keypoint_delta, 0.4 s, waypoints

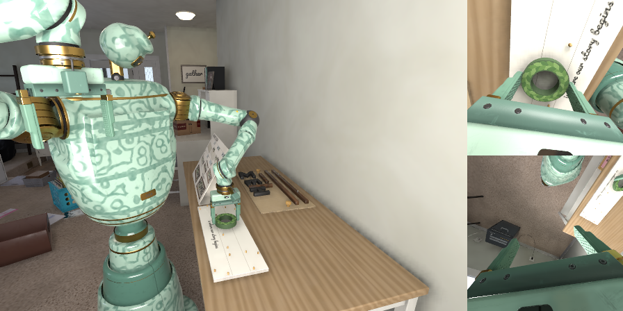R -294 89 435, 0 100 -1, 59 0 81, 110. L -35 512 833, 1 100 0, -97 1 -25, 87. Base. Camera 548, 0 29 96, 100 1 0

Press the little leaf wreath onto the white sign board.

R500500500 L500512501514499503486500496
